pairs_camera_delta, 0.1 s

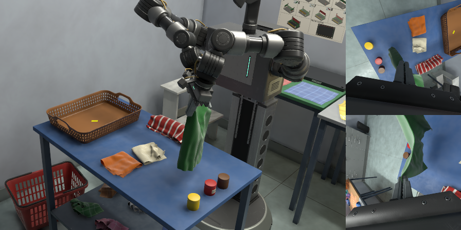R 140 -37 1563, 31 94 -11, -89 33 33, 2. L 59 -11 1384, -31 74 60, -24 -67 70, 2. Base. Camera 947, 7 -88 -47

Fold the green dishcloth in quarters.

R: position x=+15 y=+5 z=-12 rotation rx=+3.7 ry=+6.6 rz=-1.1 grip=-2 | L: position x=+0 y=+17 z=-6 rotation rx=+2.7 ry=-5.9 rz=-4.0 grip=-2 | base forward=+0 left=+0 turn_left=+0.0
